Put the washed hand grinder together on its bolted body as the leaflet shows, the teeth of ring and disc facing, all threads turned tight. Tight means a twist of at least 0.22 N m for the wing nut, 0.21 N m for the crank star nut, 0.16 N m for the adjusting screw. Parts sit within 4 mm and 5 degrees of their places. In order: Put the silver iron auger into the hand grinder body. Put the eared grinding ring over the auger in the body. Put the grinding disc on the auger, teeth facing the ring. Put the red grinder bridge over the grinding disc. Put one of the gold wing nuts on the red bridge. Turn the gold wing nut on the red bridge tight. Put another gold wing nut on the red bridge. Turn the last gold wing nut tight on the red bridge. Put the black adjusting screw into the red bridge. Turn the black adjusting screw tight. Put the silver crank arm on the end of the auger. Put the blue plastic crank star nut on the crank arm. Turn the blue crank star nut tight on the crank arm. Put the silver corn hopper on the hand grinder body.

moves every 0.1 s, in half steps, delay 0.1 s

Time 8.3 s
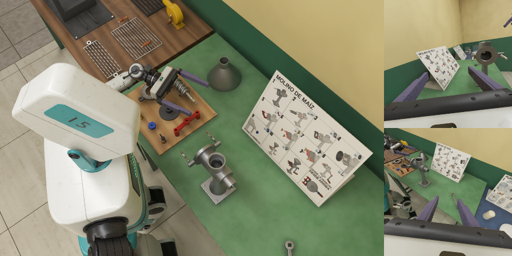C562 R516738250532564570591500459060e441747208 L483775427588507453453501412128e359789428

B501500548
L498500502 B501500558
R500500502 B501500565
R502500502 B500500571
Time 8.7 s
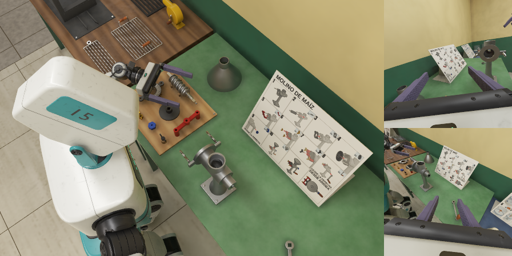C562 R529738269520564574596500473060e458747215 L469775438594507468467501405128e346788421

B500500574
B500500576
B501500574
B501500571
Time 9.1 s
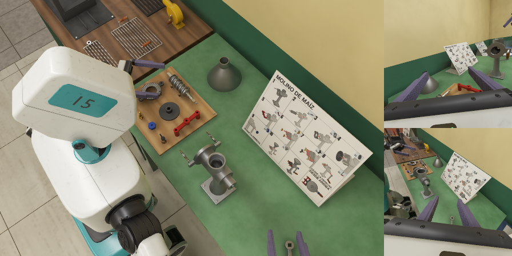C562 R541738300503564576600500496060e484747230 L445775451599507490490501401128e329788407

B500500565
B500500557
B500500548
R500500498 B500500537
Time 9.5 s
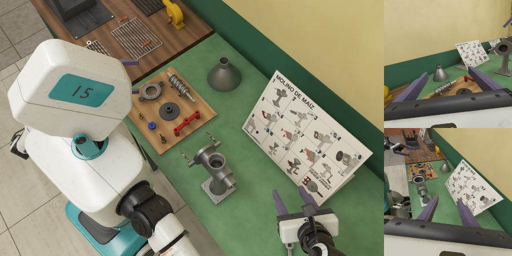C562 R546738327489564576599500515060e504747249 L423775457599507509508501400128e317788391

L502500500 B500500525
B500500512
R500500496 L504500500
hold
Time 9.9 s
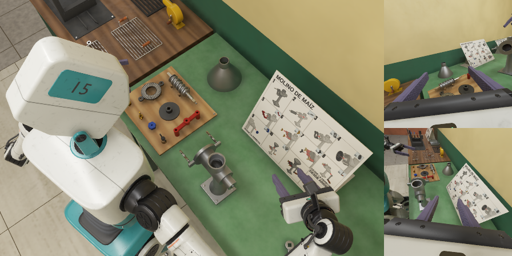C562 R547738336484564575598500521060e511747258 L415776458599507515515501401128e313788384

L500500500
hold
hold
L516508504503508508460
L533516510506516517460
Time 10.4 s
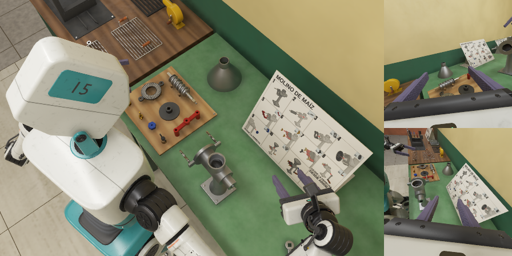C562 R547738335484564575598500521060e511747257 L416776458599508514514502401128e313789384

L554526519509528527460
L568534522512536536500
L564534524514536536500
L556530521510534531500e528436638
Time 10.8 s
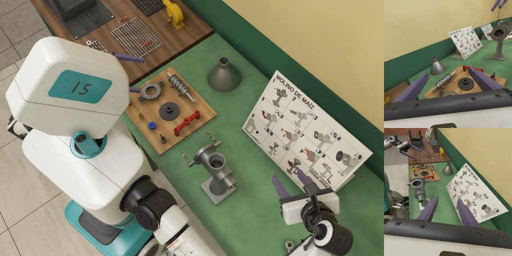C562 R547738335484564575598500521060e511747257 L429782462596528493490510401128e313783410

L550528520509532527500e546446618
L548528522509532525460
L548526520509532525460
L552528520509534525470
